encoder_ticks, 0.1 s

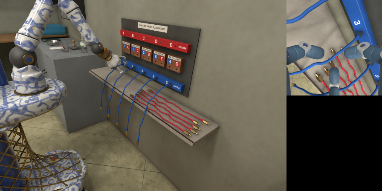R joints -15 28 -24 126 -36 -27 95, 612 -22 928, 75 6 -65, 39 -84 37, 35, tips 0 -26 132, 22 13 133, -22 13 132. Torso joints 514. Base. Camera 7 -992 1314, 56 69 -46, 79 -61 4
1879,2367,1776,3482,1635,1739,3128,35,0,-26,132,22,13,133,-22,13,132,514,0,0,2048

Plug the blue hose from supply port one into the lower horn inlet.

1900,2335,1807,3506,1523,1761,3123,36,0,-25,132,22,13,133,-22,12,132,514,0,0,2048
